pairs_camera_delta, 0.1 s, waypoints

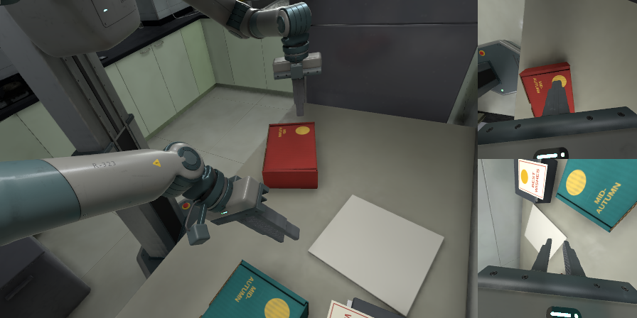R 93 149 526, 74 51 43, -64 34 69, 28. L 191 -149 822, 20 79 59, 96 -3 -28, 0. Base. Camera 585, -18 -74 -65

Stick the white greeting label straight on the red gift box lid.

R: position x=+0 y=+47 z=-55 rotation rx=+0.5 ry=+2.0 rz=-1.5 | L: position x=+0 y=+0 z=+0 rotation rx=-0.6 ry=-0.1 rz=+0.2 | base forward=+0 left=+0 turn_left=+0.0
